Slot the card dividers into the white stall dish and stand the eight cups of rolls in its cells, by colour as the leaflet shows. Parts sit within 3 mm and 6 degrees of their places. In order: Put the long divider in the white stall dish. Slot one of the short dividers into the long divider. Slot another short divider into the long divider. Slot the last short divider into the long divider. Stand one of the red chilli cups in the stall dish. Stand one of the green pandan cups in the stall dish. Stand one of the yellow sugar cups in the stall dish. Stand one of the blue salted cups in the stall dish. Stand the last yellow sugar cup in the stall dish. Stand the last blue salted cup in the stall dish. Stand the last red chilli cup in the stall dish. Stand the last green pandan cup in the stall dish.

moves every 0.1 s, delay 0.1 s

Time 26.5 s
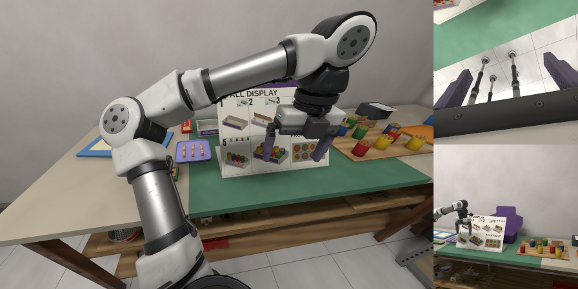C535 R545556319500600500600500499110e461531315

hold
R500499500
R500495500e500495500
R500490500e500489500
R500484500e500484500
R500481500e500481500
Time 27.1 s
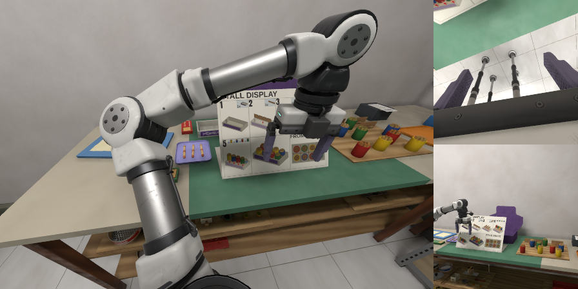C535 R545556319500600500600500499110e461530315

R500476500e501478500
R500473500e501476499
R500476500e501477500
R500477500e500478500
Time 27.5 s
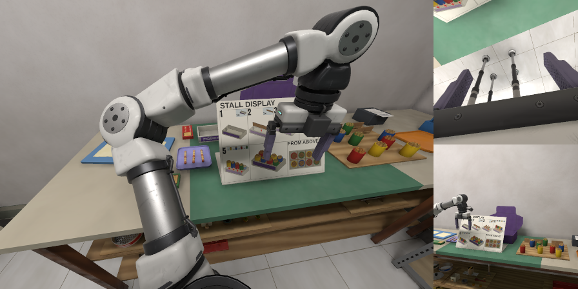C535 R545554319500600500600500499110e462529315

R500478500e500478500
R500477500e500478500
R500478500e500478500
R500479500e500478500
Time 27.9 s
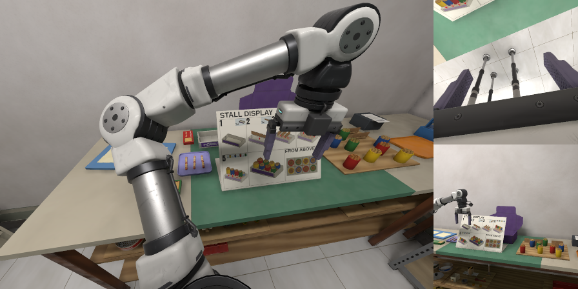C535 R545554319500600500600500499110e462529315

R500479500e500478500
R500479500e500478500
R500478500e500478500
R500478500e500478500
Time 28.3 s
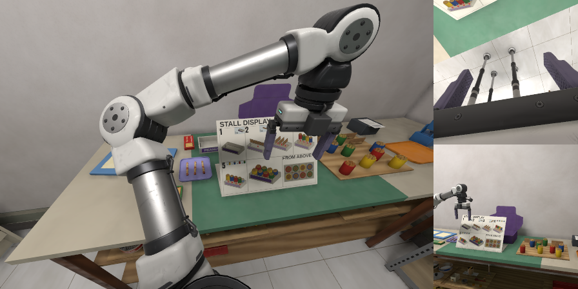C535 R545554319500600500600500499110e462529315

R500479500e500478500
R500479500e500478500
R500477500e500478500
R500477500e500478500
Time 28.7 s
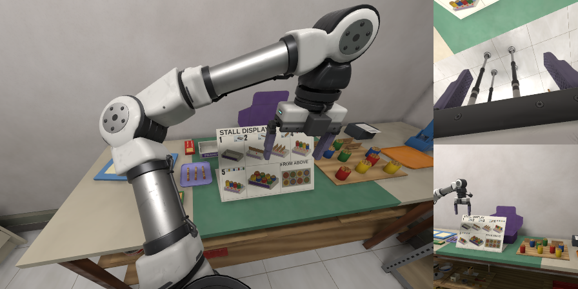C535 R545554319500600500600500499110e462529315

R500478500e500478500
R500479500e500478500
R500479500e500478500
R500478500e500478500
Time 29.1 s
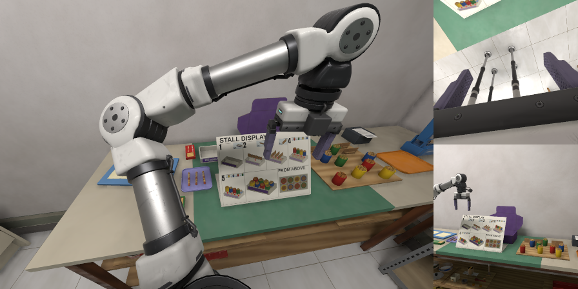C535 R545554319500600500600500499110e462529315

R500479500e500479500
R500483500e499481501
R500488500e498484501
R500494500
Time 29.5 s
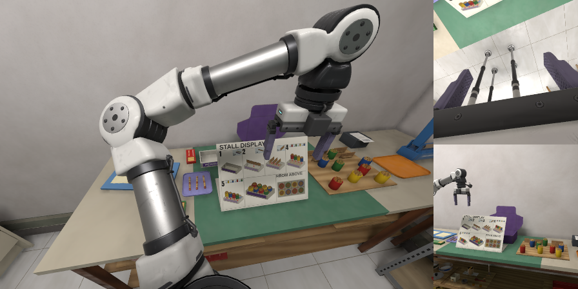C535 R545555319500600500600500499110e461530315

hold
hold
hold
hold
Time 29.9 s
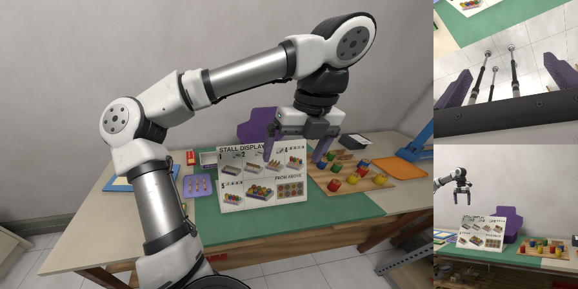C535 R545556319500600500600500499110e461531315

R500499500
B501497501
B504493502
B508487504
B511481505
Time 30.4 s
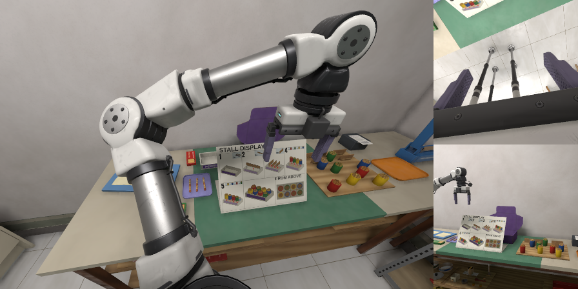C535 R545556319500600500600500499110e462531316

B513476506
B516472507
B518468509
B521464510
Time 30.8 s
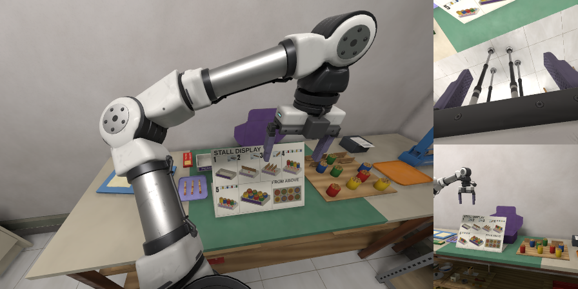C535 R545556319500600500600500499110e463531316

B522461511
B524459511
B524457512
B525456512
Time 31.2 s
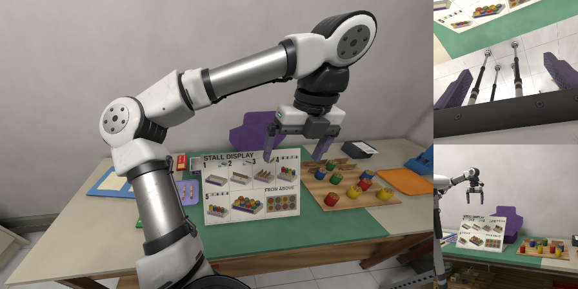C535 R545556319500600500600500499110e463531316

B525455513
B526455512
B525457512
B524459511
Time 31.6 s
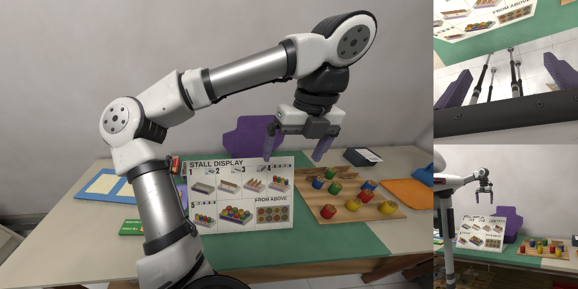C535 R545556319500600500600500499110e463531316

B522461511
B521464510
B518467509
B516471508
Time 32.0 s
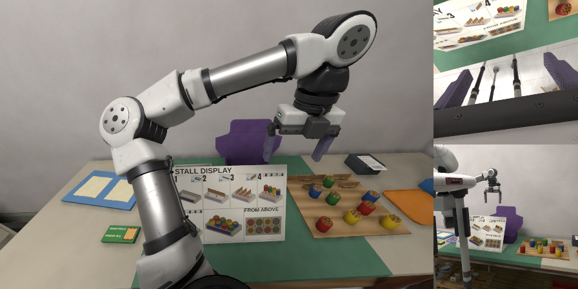C535 R545556319500600500600500499110e462531316

B513476507
B511481505
B508487504
B505492502
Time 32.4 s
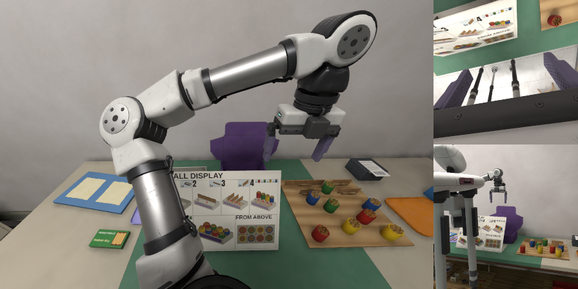C535 R545556319500600500600500499110e462531315

hold
hold
hold
hold
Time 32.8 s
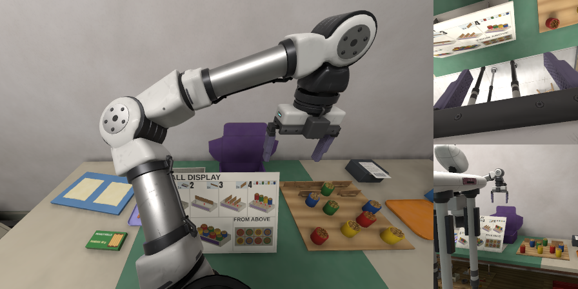C535 R545556319500600500600500499110e461531315

hold
R505504503500497500497
R510509507500493500490
R518517514500488500500e515507513
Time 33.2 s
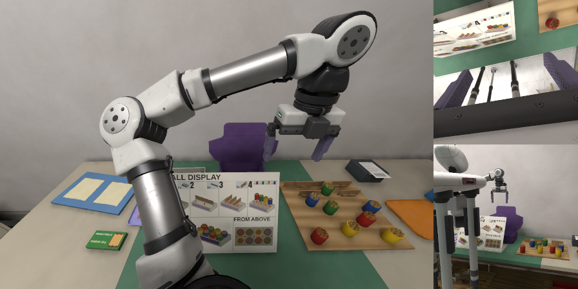C535 R546557320500600500600500501110e463531315

R525524518500484500481e521511518
R532530522500480500500e526509518
R535533525500477500491e529514520
R536534526501476500500e531515520
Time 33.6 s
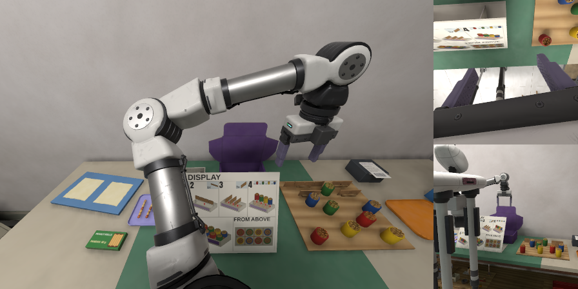C535 R557567327500600500597500526084e473535323

R536534526501476500491
R536533526501476500500e532514516
R536533526500476499491e533523518
R537535526500477499500
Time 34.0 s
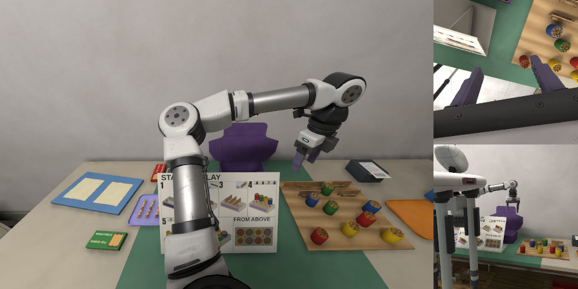C535 R572581338499600500582501557066e487542330

R536535526501477499490
R536534526501476500500
R536533526501476500491
R537534527501476500500
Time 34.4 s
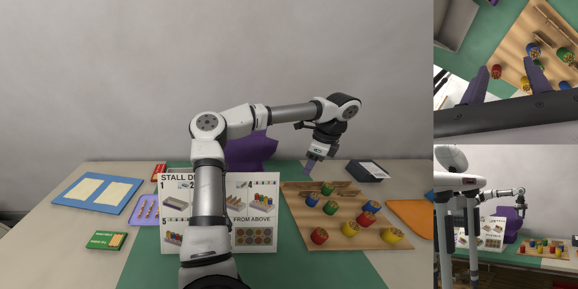C535 R587595349499600499559501581047e502548333

R537534526501476499491
R536534526501476499500
R535534526501477499493
R534532525501478500500
